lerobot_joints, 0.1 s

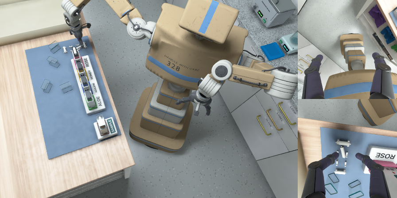R joints 56 128 -101 100 -48 14 20, -7 -659 74, 0 1 -100, 71 71 1, 43, tips 0 -30 146, 0 29 147. L joints 138 10 -97 114 -69 43 -70, 270 84 311, 0 0 -100, 0 -100 0, 126, tips 0 75 146, 0 -74 147. Torso joints 542. Base. Camera 725 -77 1269, -40 -4 -91, -32 94 10
{"right_j1.pos": 55.7, "right_j2.pos": 128.0, "right_j3.pos": -100.7, "right_j4.pos": 100.1, "right_j5.pos": -48.1, "right_j6.pos": 14.4, "right_j7.pos": 20.4, "right_grip.pos": 34, "right_thumb_x.pos": 0.0, "right_thumb_y.pos": -30.4, "right_thumb_z.pos": 146.2, "right_index_x.pos": 0.0, "right_index_y.pos": 29.5, "right_index_z.pos": 147.0, "left_j1.pos": 138.3, "left_j2.pos": 9.6, "left_j3.pos": -96.6, "left_j4.pos": 114.0, "left_j5.pos": -69.4, "left_j6.pos": 43.1, "left_j7.pos": -70.3, "left_grip.pos": 100, "left_thumb_x.pos": 0.0, "left_thumb_y.pos": 74.6, "left_thumb_z.pos": 146.0, "left_index_x.pos": 0.0, "left_index_y.pos": -74.0, "left_index_z.pos": 146.6, "t1.pos": 542.4, "forward.pos": 0.0, "left.pos": 0.0, "turn_left.pos": 0.0}

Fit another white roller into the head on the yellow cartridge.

{"right_j1.pos": 57.9, "right_j2.pos": 126.8, "right_j3.pos": -104.4, "right_j4.pos": 98.1, "right_j5.pos": -46.3, "right_j6.pos": 13.3, "right_j7.pos": 23.1, "right_grip.pos": 34, "right_thumb_x.pos": 0.0, "right_thumb_y.pos": -30.2, "right_thumb_z.pos": 146.2, "right_index_x.pos": 0.0, "right_index_y.pos": 29.3, "right_index_z.pos": 147.0, "left_j1.pos": 138.3, "left_j2.pos": 9.6, "left_j3.pos": -96.6, "left_j4.pos": 114.0, "left_j5.pos": -69.5, "left_j6.pos": 43.1, "left_j7.pos": -70.2, "left_grip.pos": 100, "left_thumb_x.pos": 0.0, "left_thumb_y.pos": 74.6, "left_thumb_z.pos": 146.0, "left_index_x.pos": 0.0, "left_index_y.pos": -74.0, "left_index_z.pos": 146.6, "t1.pos": 542.5, "forward.pos": -0.2, "left.pos": -0.1, "turn_left.pos": 0.0}
